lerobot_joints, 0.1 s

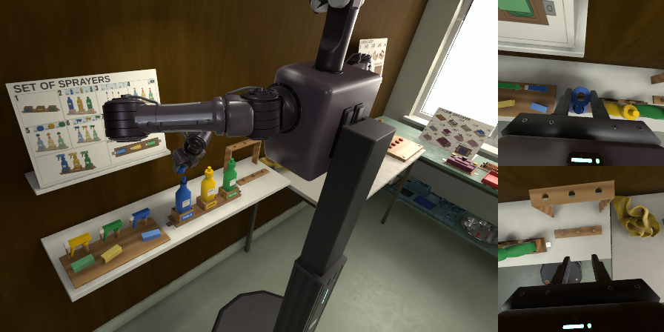R joints 103 71 -124 121 -62 -15 137, 414 -300 1052, 18 0 -98, -1 -100 0, 40. L joints 80 54 -107 122 -53 -46 145, 461 175 1040, 52 0 -86, -1 -100 0, 35. Torso joints 919. Base. Camera -351 731 1691, 55 -65 -53, -70 -70 13
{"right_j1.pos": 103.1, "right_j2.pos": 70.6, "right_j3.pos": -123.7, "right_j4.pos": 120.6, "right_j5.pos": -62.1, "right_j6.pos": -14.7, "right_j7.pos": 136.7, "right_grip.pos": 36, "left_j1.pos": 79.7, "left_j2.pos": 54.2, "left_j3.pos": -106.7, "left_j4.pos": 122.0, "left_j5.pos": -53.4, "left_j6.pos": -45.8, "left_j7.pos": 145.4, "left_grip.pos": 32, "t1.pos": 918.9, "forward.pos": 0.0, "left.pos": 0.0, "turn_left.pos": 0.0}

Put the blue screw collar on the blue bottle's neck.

{"right_j1.pos": 103.2, "right_j2.pos": 70.7, "right_j3.pos": -123.7, "right_j4.pos": 120.6, "right_j5.pos": -62.0, "right_j6.pos": -14.7, "right_j7.pos": 136.7, "right_grip.pos": 36, "left_j1.pos": 79.3, "left_j2.pos": 53.8, "left_j3.pos": -106.8, "left_j4.pos": 121.8, "left_j5.pos": -53.0, "left_j6.pos": -46.1, "left_j7.pos": 145.3, "left_grip.pos": 0, "t1.pos": 919.0, "forward.pos": -0.1, "left.pos": 0.0, "turn_left.pos": 0.0}
